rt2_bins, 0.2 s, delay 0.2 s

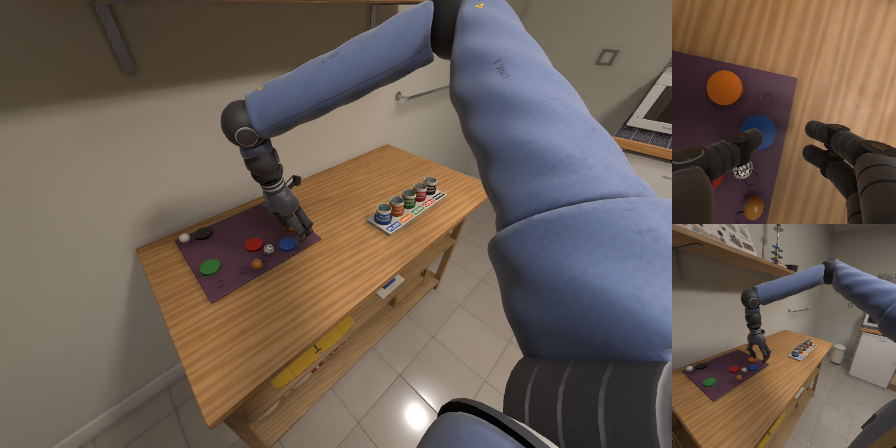R 733 -165 101, 9 -21 -97, -90 -44 1, 46, tips 0 -35 177, 15 33 178, -15 33 178. Base. Head -24 40. Camera 135 -39 627, 70 -31 -64, -41 -91 0

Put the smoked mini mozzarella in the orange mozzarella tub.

0 124 163 123 123 127 122 176 128 128 128 128 128 128 128 128 128 128 128 128 128 128
